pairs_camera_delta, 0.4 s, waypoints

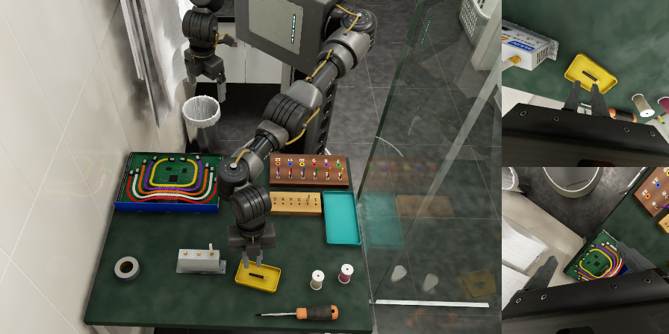R -129 -230 1277, 0 63 77, 75 51 -42, 110. L 4 241 1105, 2 77 64, 99 -8 7, 20. Camera 1077, 0 -63 -77

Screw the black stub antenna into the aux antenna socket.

R: position x=+0 y=+0 z=+0 | L: position x=+19 y=+14 z=+4 rotation rx=-2.4 ry=-29.2 rz=-34.7
